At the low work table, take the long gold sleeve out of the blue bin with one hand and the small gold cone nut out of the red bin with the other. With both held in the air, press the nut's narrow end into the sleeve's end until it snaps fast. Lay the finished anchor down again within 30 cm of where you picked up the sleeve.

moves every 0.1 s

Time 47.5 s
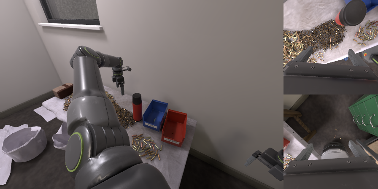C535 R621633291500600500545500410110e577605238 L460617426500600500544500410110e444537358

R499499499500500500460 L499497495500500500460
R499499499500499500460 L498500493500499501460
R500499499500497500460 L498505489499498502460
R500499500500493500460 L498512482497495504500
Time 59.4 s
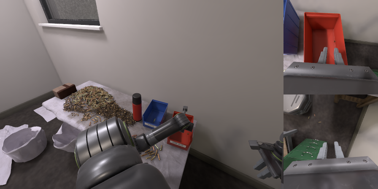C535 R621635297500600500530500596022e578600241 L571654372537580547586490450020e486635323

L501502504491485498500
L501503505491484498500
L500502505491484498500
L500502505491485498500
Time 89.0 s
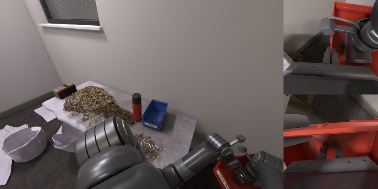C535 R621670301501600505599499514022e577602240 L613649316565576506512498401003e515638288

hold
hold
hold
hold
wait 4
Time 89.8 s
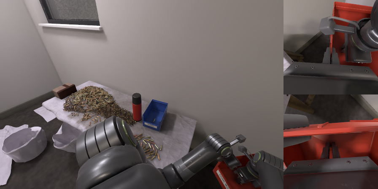C535 R621670301501600505599498514007e577602240 L613649316565576506512498401003e515638288

R498492498
R499485498
R502474498
R505463498
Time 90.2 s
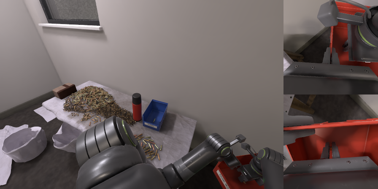C535 R622662301501600505599498514007e577603239 L613649316565576506512497401003e515638288

R506454499
R506451499
R503453498
R499459498 L499498499
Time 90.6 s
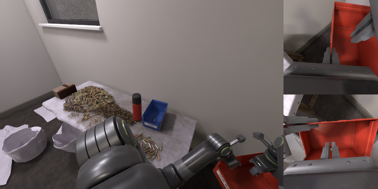C535 R624642301501600505599498514007e579600240 L613649316565576506512497401003e515638288

R498470498 L496498502
R498481498 L493499507500498499500
R499491499 L488500514500494499500
L483501520499491499500
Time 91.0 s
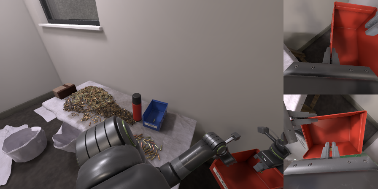C535 R624635301501600505599498514007e580597241 L609650321565576510518498402003e513639290

L478501526499487498500
R499499498 L474502530499484499500
L472501532500483499500
L472501532500484499500
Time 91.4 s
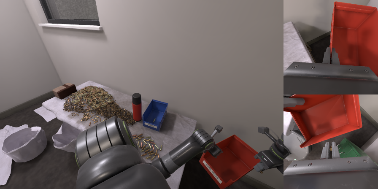C535 R624635301501600505599498514007e580597241 L598651335560575526541498409003e504641295

R497500501502500501500 L475500528499486499500
R494502505504501503500 L477500525499489499500
R489503511506502506500 L475499526500492499500
R485504516508503509500 L471499529500493499500
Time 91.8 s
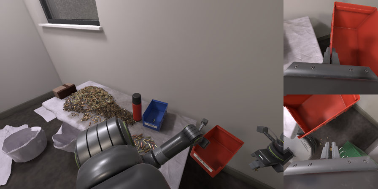C535 R621636305494599511599504512007e580598241 L586652348555576534555497417003e495641303

R482503520510504511500 L468498532500490499500
R481502521511506512500 L466498533501486499500
R480500520511506513500 L464497534501483499500
R481498518510506513500 L462496536500482499500
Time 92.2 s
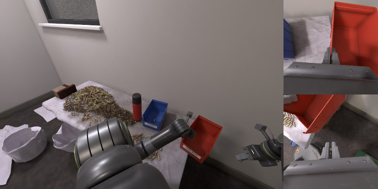C535 R613637314478593528597522506007e581597241 L571652363546576547573498432003e483639314

R482497518509506513500 L460495537500482499500
R482496517509507513500 L459495536500483499500
R483494516508507514500 L463494532500485498500
R484492516508507514500 L468495526500487499500
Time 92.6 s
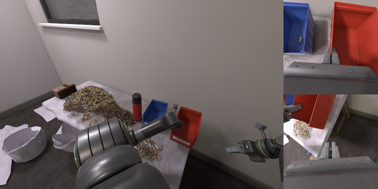C535 R606636322463583542591541499007e582596241 L555651379533576556588497452003e471632327

R486491515507508514500 L474497521501489499500
R486491513507508514500 L479500517501492499500
R488489513507507514500 L483510513501496499500
R489489512506507514500 L487520510501498499500
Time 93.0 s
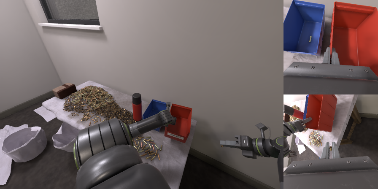C535 R600632330452569554580560495007e582596241 L546655386527576559592498461003e464628332

R491489511505507513500 L492527505
R492490509504507511500 L498528500
R495492505503505508500 L499522498
R496495502502503505500 L499513498
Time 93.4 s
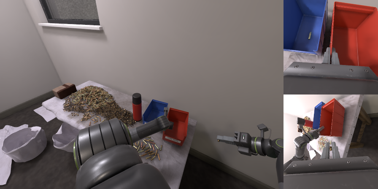C535 R598629334448558562569572491007e582596241 L544666387526576560592498462003e463631326

R497497499501501503500 L500507498500500500500
R498498498 L500505499500500502519
hold
L498502499
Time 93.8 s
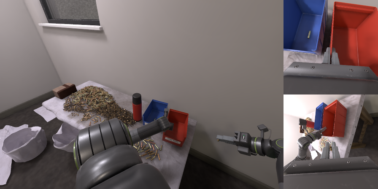C535 R598628334447557563568573491007e582596241 L545668388525577559592499462003e464632326

hold
L499500499
hold
hold
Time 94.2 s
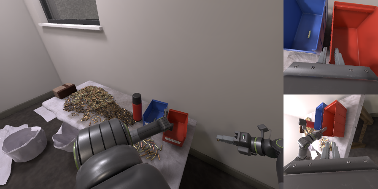C535 R598628334447557563568573491007e582596241 L545669387525576559592500462022e464632325

hold
L499498499
L499494497
L497488494
L495478490
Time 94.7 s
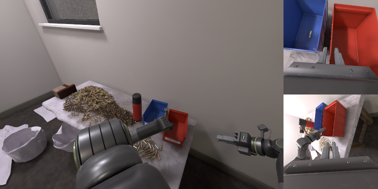C535 R598629334447557563568573491007e582596241 L544665386525576560592500462022e463632325

L494470487
L493469491
L492474498499500501500
L493483507496500502500
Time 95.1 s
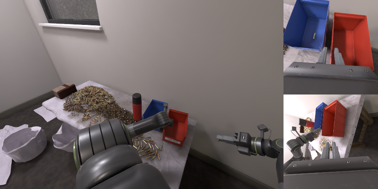C535 R598628334447557563568573491007e582596241 L541653384524577558592500462022e459627331

L493491514494501503500
L492495521491501504500
L490495526488501505503
L488495530486502506500
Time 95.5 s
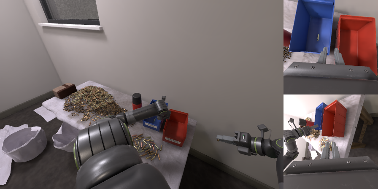C535 R598628334447557563568573491007e582596241 L537651394519587545592500460022e458615343

L487496532485502507500
L487499533485501507500
L487500532485501507500
L487501530487502505500
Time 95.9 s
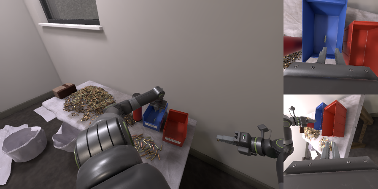C535 R598629334447557563568573491007e582596240 L531651409511597523591500458025e464604354

L489502527490501504500
L492502520495500503500
L495501512498500501500
L496500505
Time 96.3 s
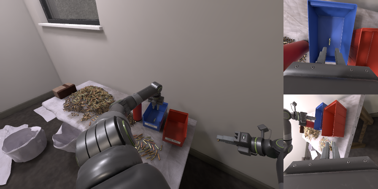C535 R598629334447557563568573491007e582596240 L528653417508599515590499457025e471601357

hold
hold
hold
L500503499
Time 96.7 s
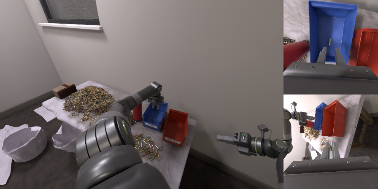C535 R598628334447557563568573491007e582596240 L528653417508598516590500457025e471601357

L500509499
L500518499
L500526500500499500500
L500534500
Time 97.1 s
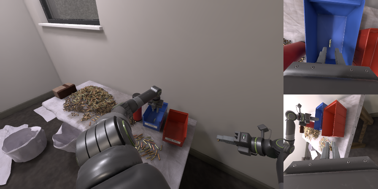C535 R598628334447557563568573491007e582596240 L528663418508599515591499458025e474604355

L500539499
L499537498
L500529499501499500500
L500519499
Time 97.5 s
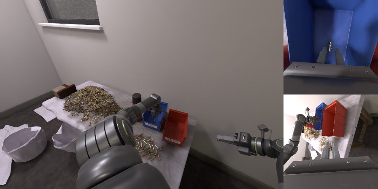C535 R598628334447557563568573491007e582596240 L529678418508598516591500459025e480610352

L500511498
L499504499
L499500499
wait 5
L499497498
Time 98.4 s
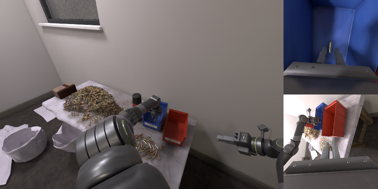C535 R598628334447557563568573491007e582596240 L528681418507598516591500459025e481611351

hold
hold
L499499499
L499500499
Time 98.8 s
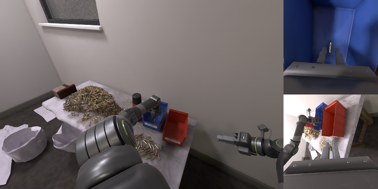C535 R598628334447557563568573491007e582596240 L528680418507598516591500459025e481611351

L500504499
L499510498500501500500
L499515498
L499517499
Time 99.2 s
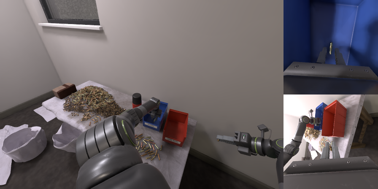C535 R598628334447557563568573491007e582596240 L528686418508598516591500458025e483612350

L500513499
L500507498
hold
hold
L499499499500500500475
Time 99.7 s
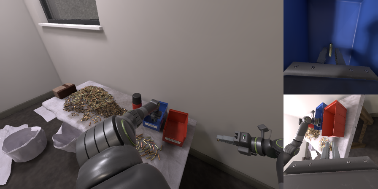C535 R598628334447557563568573491007e582596240 L528689418508598516591500458025e486613350

hold
hold
hold
hold
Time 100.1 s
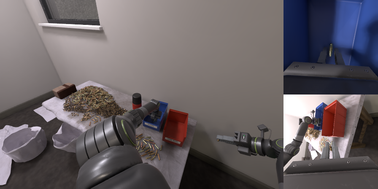C535 R598628334447557563568573491007e582596241 L528690418507599516591500458015e486613350

hold
hold
hold
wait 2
L500492498
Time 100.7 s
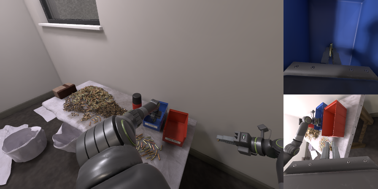C535 R598628334447557563568573491007e582596241 L528689418507599515591500458009e486613350

L500484498
L499472499
L498461499
L499452499
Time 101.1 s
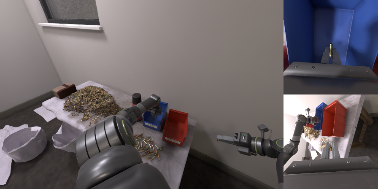C535 R598628334447557563568573491007e582596240 L528676418507598516591500458009e479611351

L500449498
L502451495500501498500
L505456490501501496500
L513464479501502493500
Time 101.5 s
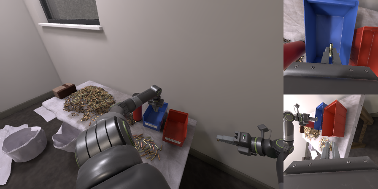C535 R598628334447557563568573491007e582596240 L530656415512598517590497457009e470604355

L520472467501503490500
L525481460501504489500
L527487456501503490500
L528492455502503490500
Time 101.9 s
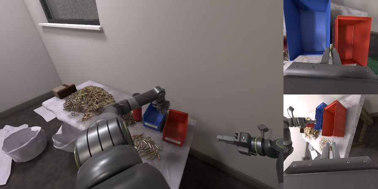C535 R598628334447557563568573491007e582596240 L541648397527594518586484452009e462603354

L528494455502504489500
L527493455501504489500
L527493455501503489500
L527493455502503489500
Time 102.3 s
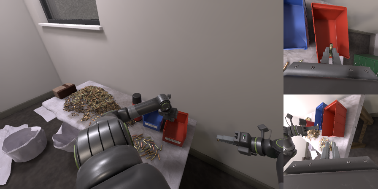C535 R598628334447557563568573491007e582596241 L554646377543588519580472447009e461611348

L527494454502503489500
L527493455501503489500
L527493455501504490500
L527493455502504490500
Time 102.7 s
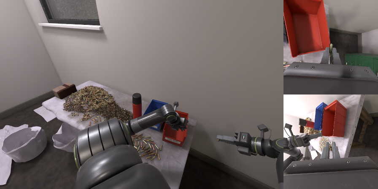C535 R598628334447557563568573491007e582596241 L566643358558579518572461443009e466624337

L528492455502503489500
L527492455502503489500
L527493454502504490500
R497500495 L526493454502503490500
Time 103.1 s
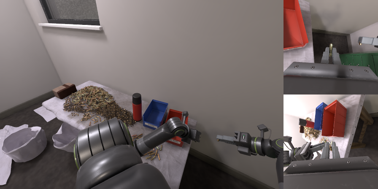C535 R598628334447557563568573491007e582596241 L578640338571569517562452438009e477639315

R495503492 L526493455501503491500
R492505489500500499500 L524493458501502493500
R491505487 L521494463501501495500
R492505488 L514496472
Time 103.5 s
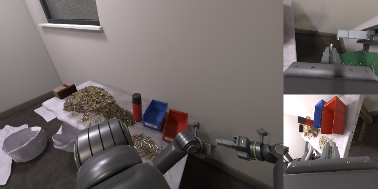C535 R595631330448558563569572491007e578604239 L588638321577561517556447436009e489645288

R494504491500499500500 L508498483500501499500
L504499492
hold
hold
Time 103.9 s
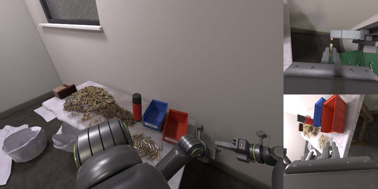C535 R593632329447558562569572492007e576606237 L589638318578561516555447435009e493645281

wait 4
L500500499
R500499498
hold
hold
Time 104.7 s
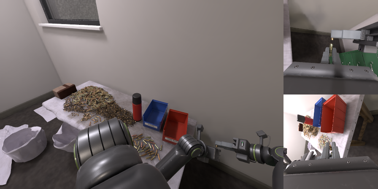C535 R594632328447558562569572492007e577606237 L589638319578561516555447435009e493645281

hold
R498501498
R497502497
R497501496
R497501495 L499499499
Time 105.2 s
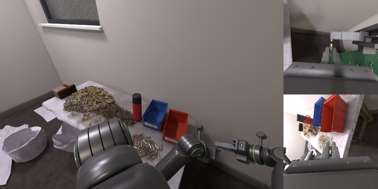C535 R593633328447558562569572492007e576607237 L589638318578561516555447436009e493645281

hold
R499500497
R499499498
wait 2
R499499498
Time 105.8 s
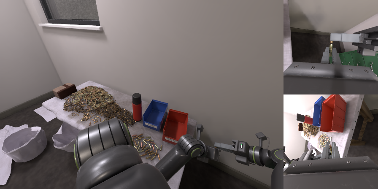C535 R593633327447558562569572491007e575608236 L589638319578561516555447436009e493645281

R498500497
hold
R499500498
R499500497
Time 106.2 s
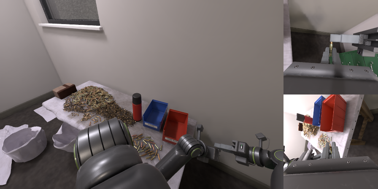C535 R592634327447558562569572492007e575609236 L589638319578561516555447436009e493645281

hold
R499501497
hold
R500502497500500499500
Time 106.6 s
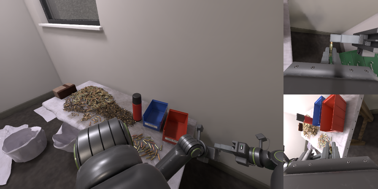C535 R592634326447558562569572492007e574610236 L589638318578561515555447436009e493645281

R500501497501499498500
R498501497501495496500
R497501497501492495500
R496500497500491495500
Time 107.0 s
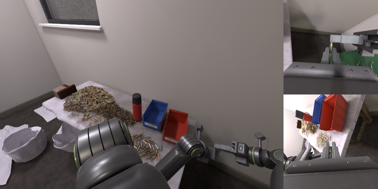C535 R592634326447559560573569497007e575609237 L589638318577562515555447436009e493645281

R496500496500492495500
R497501496500494497500
hold
R498501497499499500500
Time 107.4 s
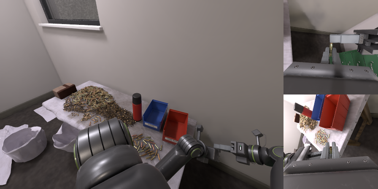C535 R592634326445561557576565503007e576606238 L589638318577562515555447436009e493645281

hold
L501497501
R498500495499499500500 L502496503
R498500494498498500500 L504494505
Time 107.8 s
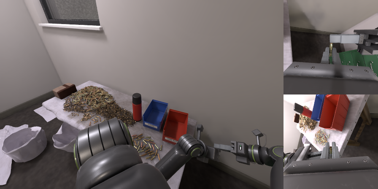C535 R592634326446562557576564503007e576607238 L589638318577562514555447435009e493645282

R498501492 L504495507
R497502490497498501500 L504495507
hold
R496503489497498502500
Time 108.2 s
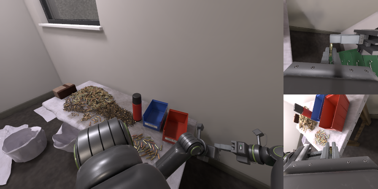C535 R592633326446562558577564503007e576607238 L589637318577562513554446435009e493645284

R496503490498498502500
R496503490498499501500
R496504491499500501500
R495504491499500502500
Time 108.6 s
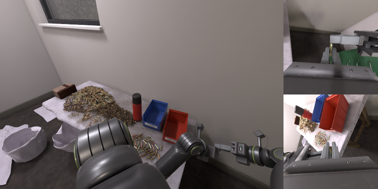C535 R592633326448560561577564503007e574609237 L589638318577562513554446435009e493645284

R495504492499499502500 L504496507
R495505492499499502500
hold
R495504491498499501500
